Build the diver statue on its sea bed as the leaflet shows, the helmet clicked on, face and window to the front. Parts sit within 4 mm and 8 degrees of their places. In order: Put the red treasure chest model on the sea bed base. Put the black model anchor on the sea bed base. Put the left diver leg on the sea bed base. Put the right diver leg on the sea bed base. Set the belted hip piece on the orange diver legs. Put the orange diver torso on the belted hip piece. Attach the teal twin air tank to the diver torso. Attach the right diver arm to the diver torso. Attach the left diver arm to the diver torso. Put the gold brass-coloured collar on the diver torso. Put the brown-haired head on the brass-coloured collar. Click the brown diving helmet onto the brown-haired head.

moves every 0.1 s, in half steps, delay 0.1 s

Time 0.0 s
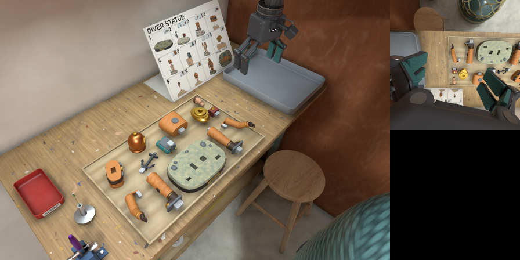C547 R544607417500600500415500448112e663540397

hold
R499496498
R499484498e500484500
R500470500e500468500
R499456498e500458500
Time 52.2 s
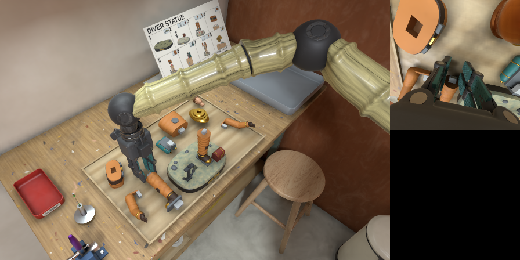C547 R462673367513598487569501573029e568577392

R500500500
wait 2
R500490500
R500474497498498501500
R502450493497496503500
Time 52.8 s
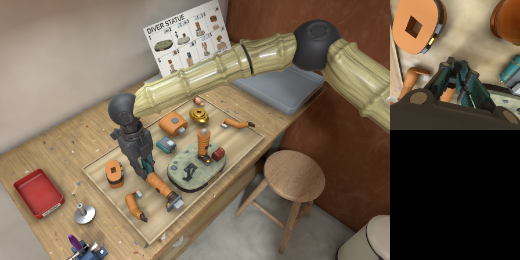C547 R462672367512598487569501572015e568577392

R502428487492490507500
R506410476485480516500
R515402466480472526500
R524402463476466534500
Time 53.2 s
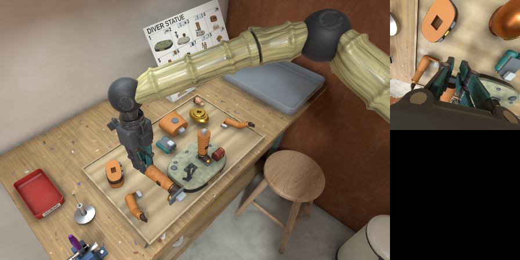C547 R463658364507598483563509578015e574571395

R529408467475462538500
R537420476474462541500
R542432482476462542500
R549442489478462545500e604560553
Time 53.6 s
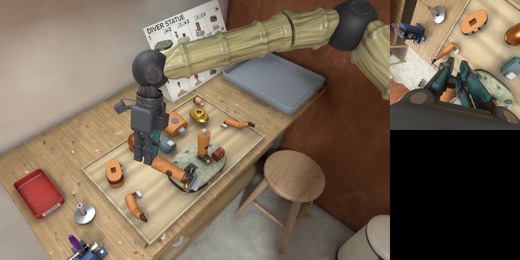C547 R469639358487593467534536587015e593571405

R554450495483464547500
R556462504484466548500
R558468508485468550500
R556478515488470553500
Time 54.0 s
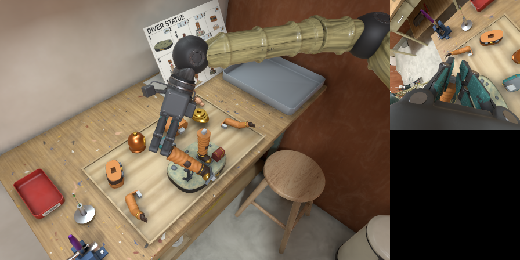C547 R479629356469582452499550586015e616583415

R554482519492472555500
R551490525495474555500
R548494530496476556500
R540498534497480558500
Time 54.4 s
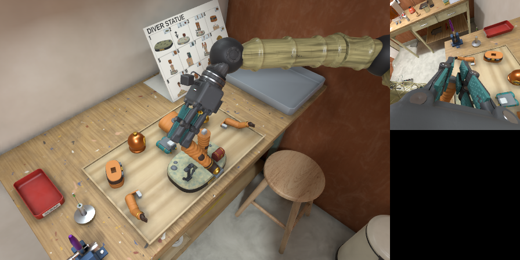C547 R492623360450560438457545578015e638600419

R532502536499482559500
R523504538500486558500
R513508539500490555500
R506518532501494544500
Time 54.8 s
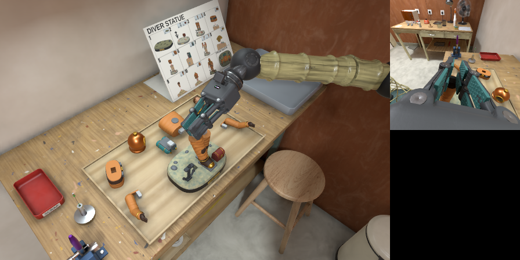C547 R499623368438536430432520571015e654619417

R501528520501496528500
R498526510500498516500
R498520501
R499510498
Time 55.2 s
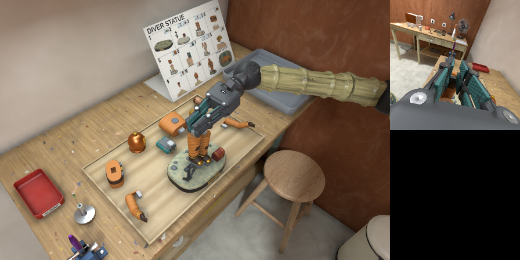C547 R500628374434521428427502568015e658632415

hold
R499500498
hold
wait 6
R500498497
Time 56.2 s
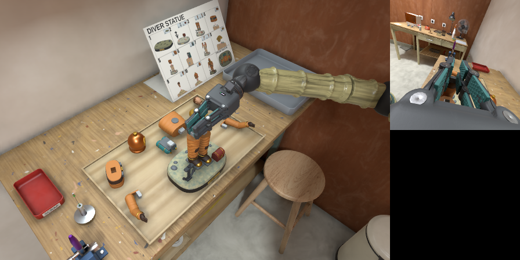C547 R500629374433521428427502568015e658633414

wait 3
R499500498
R500502497
R500504497
R502508499
R500510500
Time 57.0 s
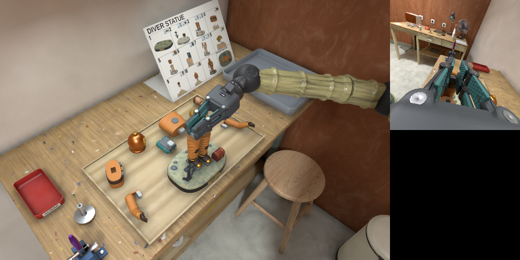C547 R500630373433521428427502568015e658633414

R500510500
R499508498
R499508498503500500500
R499510498
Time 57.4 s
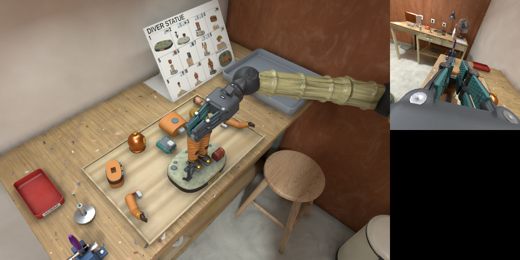C547 R500632373433521428427502568015e658634414

R500510500
R500510500
R500508500
R500506500
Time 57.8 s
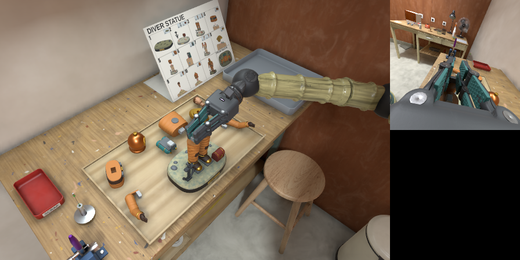C547 R500634373433521428427501568015e658635414

hold
hold
R499500498
hold
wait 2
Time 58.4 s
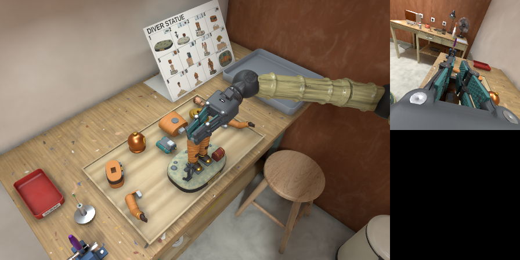C547 R500635373433521428427501568015e658635414

hold
hold
hold
hold
R499500498500500500513
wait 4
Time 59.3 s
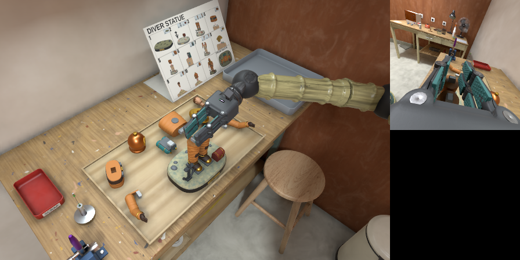C547 R500635373433521428427501568029e658635414

hold
R505494506
R511488512503500500500
R511472519513498499500
R504460520524494497510
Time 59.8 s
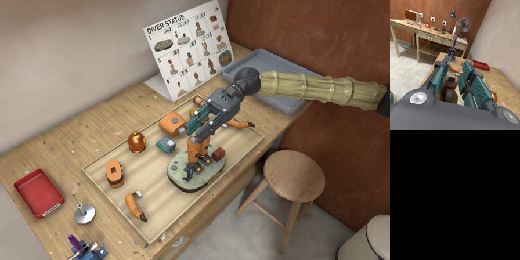C547 R502633375433522429427500568028e660634414

R481458514541488496500
R456466504557484495518
R430482492563480493500
R412500484564478492510
